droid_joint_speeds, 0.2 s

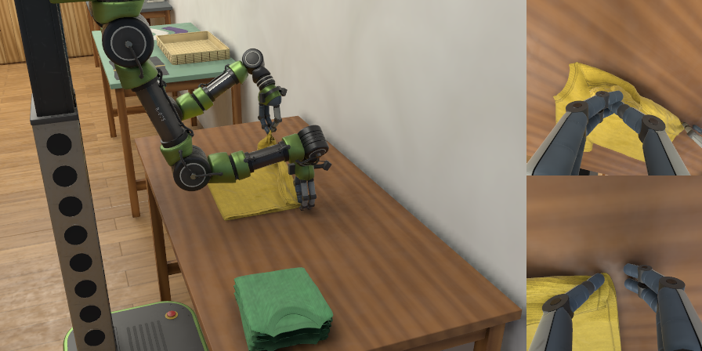R joints 5 13 88 41 -101 95, 548 -187 19, 0 0 -100, -1 -100 0, 27, tips 0 -23 146, 12 21 147, -12 21 146. L joints 1 15 105 39 -97 129, 563 147 135, 1 -7 -100, 43 -90 6, 0, tips 0 -1 143, 12 3 143, -12 -5 147. Torso joints 625. Base. Camera -49 -1675 876, 27 86 -43, 95 -31 -3

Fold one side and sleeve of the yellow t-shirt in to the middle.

[0.00, 0.00, 0.00, 0.00, 0.00, 0.00, 0.78, 0.000, 0.000, 0.000, 0.000, 0.000, 0.000, 0.000, 0.000, 0.000, 0.01, 0.02, 0.03, -0.05, 0.14, 0.17, 1.00, 0.000, 0.000, 0.000, 0.000, 0.000, 0.000, 0.000, 0.000, 0.000, 0.000, 0.000, 0.000, 0.00]
